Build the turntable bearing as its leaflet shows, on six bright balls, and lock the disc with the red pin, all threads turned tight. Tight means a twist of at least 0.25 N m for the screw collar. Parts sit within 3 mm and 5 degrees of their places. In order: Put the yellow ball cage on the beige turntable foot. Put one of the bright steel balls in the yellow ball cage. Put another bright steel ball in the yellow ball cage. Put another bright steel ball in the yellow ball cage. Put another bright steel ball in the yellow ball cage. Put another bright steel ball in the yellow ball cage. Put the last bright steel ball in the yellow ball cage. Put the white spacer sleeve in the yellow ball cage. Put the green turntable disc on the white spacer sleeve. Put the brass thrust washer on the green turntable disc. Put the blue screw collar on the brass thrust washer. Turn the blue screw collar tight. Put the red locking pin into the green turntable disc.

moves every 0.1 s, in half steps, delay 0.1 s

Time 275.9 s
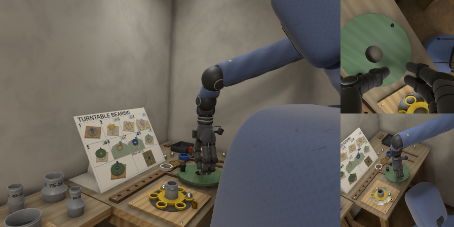C508 R535582474501600501533501406031t500472677i515526678m485526678e637455463

R551498608504498498500e530512503
R549498606506498498500e526520509
R549498608506498498500e533542522
R551500606504498498500e527542523
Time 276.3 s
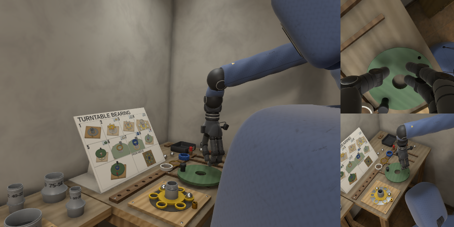C508 R547582499502600503535502406031t500472677i515526678m485526678e645460465

R551500608504496498500
R549496606
R551498606506498496500
R551498608
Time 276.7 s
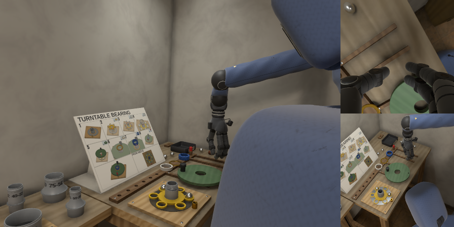C508 R558582523503600504537502407031t500472677i515526678m485526678e647464467

R549498606506498498500e487512513
R549496606e491526520
R547496602506498498500e493542528
R545502596
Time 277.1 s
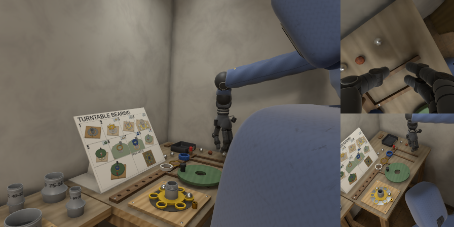C508 R570582547504600505538504408031t500472677i515526678m485526678e646469471

R531510569504498498500
R516516539
R505510514
R500502502
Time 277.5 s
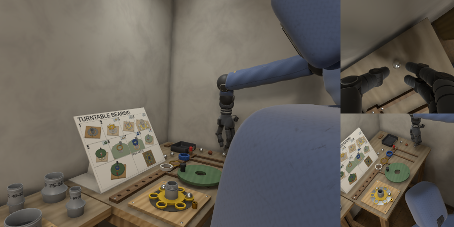C508 R576585560504600506539504408031t500472677i515526678m485526678e644473474

hold
hold
hold
hold
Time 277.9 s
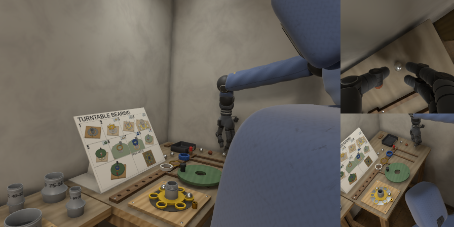C508 R576585561505600507539505408031t500472677i515526678m485526678e644473474

R498494498
hold
R498496496
hold
hold
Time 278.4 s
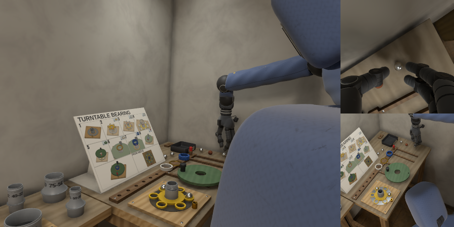C508 R576585560505600507539505408031t500472677i515526678m485526678e644473474

R498516500
R498534500
R498534500
R500526498
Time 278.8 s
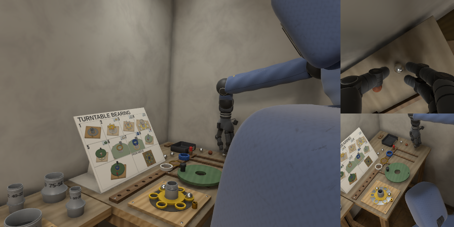C508 R576592561505600507539505408031t500472677i515526678m485526678e644476475

R500520496
R498514496e503526512
R498506498e502522510
R500502498e498514508
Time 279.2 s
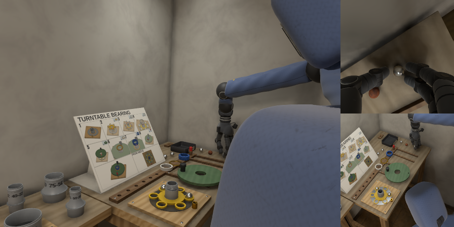C508 R576595561505600507539505408031t500472677i515526678m485526678e645480477

hold
Rt500505500i500496500m500496500
Ri500495500m500495500
Rt500505500i500495500
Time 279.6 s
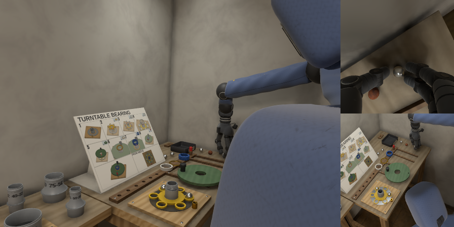C508 R576595561505600507539505408023t500477677i515523678m485522678e645480477

Rt500505500i500495500m500495500
Rt500505500i500495500m500495500
Rt500505500i500495500m500495500
Rt500501500i500495500m500495500
